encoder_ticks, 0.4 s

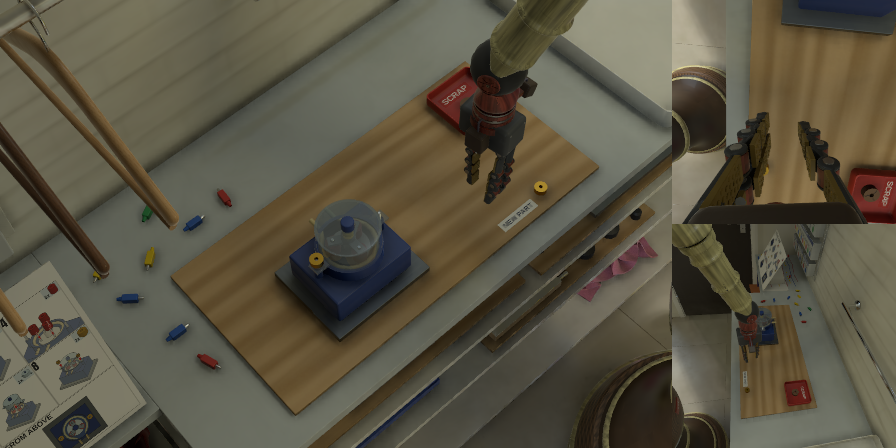R joints -16 20 43 95 4 21 -76, 507 141 128, 1 3 -100, 100 -3 1, 32. Torso joints 327. Camera -20 1000 1563, 39 -38 -84, -76 -64 -7
1871,2271,2537,3132,2091,2286,1182,32,327

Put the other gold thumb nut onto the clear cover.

1970,2278,2599,3160,2106,2192,981,32,327
